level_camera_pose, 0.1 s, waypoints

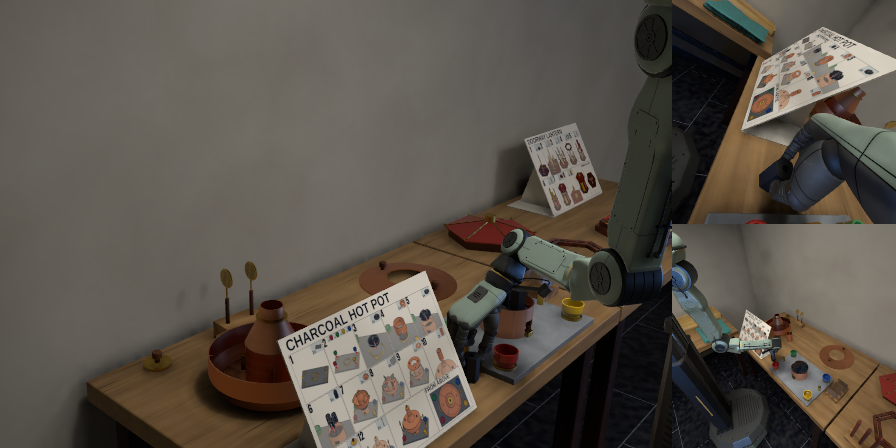R 312 816 1437, 0 100 0, -90 0 -43, 15, tips 19 33 148, 20 82 150, 8 52 86, -13 48 76. Base. Camera 872, 1 34 94, 100 -2 0
R578704609500600500410500457015t500500500i500500500m500500500r500500500 B500500500

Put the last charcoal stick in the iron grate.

R580692613500600500402500481000t501509498i501491498m500500493r500501495 B499500500
